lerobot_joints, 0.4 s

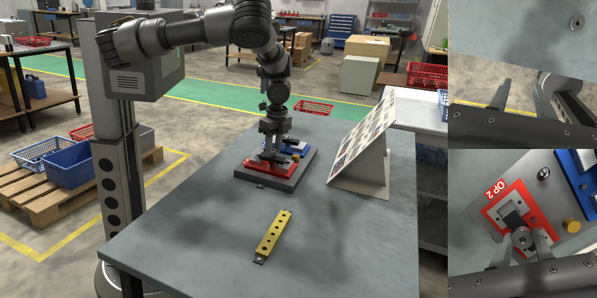R joints 106 10 -129 98 -52 11 -143, 523 -129 945, 0 -1 -100, 66 75 0, 35. L joints 117 57 -130 111 -70 8 -58, 459 431 1001, 0 0 -100, -31 -95 0, 40. Torso joints 792. Base. Camera 513 -1127 1422, -14 89 -44, 98 17 3
{"right_j1.pos": 106.1, "right_j2.pos": 10.4, "right_j3.pos": -129.4, "right_j4.pos": 97.9, "right_j5.pos": -52.5, "right_j6.pos": 11.0, "right_j7.pos": -143.3, "right_grip.pos": 32, "left_j1.pos": 117.0, "left_j2.pos": 57.2, "left_j3.pos": -129.7, "left_j4.pos": 111.0, "left_j5.pos": -69.5, "left_j6.pos": 7.5, "left_j7.pos": -58.0, "left_grip.pos": 37, "t1.pos": 792.4, "forward.pos": 0.0, "left.pos": 0.0, "turn_left.pos": 0.0}

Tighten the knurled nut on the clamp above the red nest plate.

{"right_j1.pos": 104.8, "right_j2.pos": 11.3, "right_j3.pos": -126.9, "right_j4.pos": 97.5, "right_j5.pos": -55.1, "right_j6.pos": 10.3, "right_j7.pos": -128.5, "right_grip.pos": 23, "left_j1.pos": 117.0, "left_j2.pos": 57.2, "left_j3.pos": -129.7, "left_j4.pos": 111.0, "left_j5.pos": -69.6, "left_j6.pos": 7.5, "left_j7.pos": -58.0, "left_grip.pos": 37, "t1.pos": 792.4, "forward.pos": 0.0, "left.pos": 0.0, "turn_left.pos": 0.0}
